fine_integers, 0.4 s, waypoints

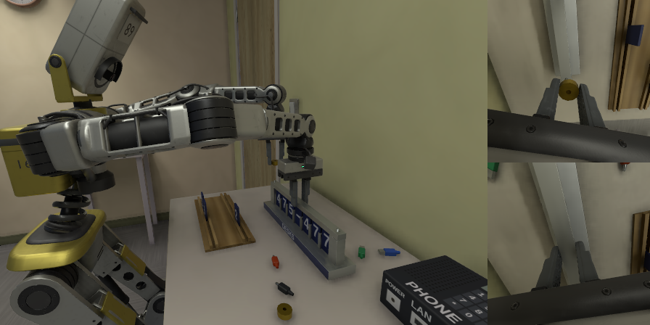R 579 -165 101, 0 0 -100, -100 -3 0, 21. L 568 -14 181, 0 0 -100, -96 29 0, 26. Base. Camera 278 -754 392, 23 94 -26, 97 -25 -4
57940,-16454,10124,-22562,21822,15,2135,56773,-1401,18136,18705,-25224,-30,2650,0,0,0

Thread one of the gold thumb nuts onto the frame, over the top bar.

57941,-16458,10521,-22563,21820,19,4309,56907,-883,17326,21543,-22848,-26,12,4,-1,0
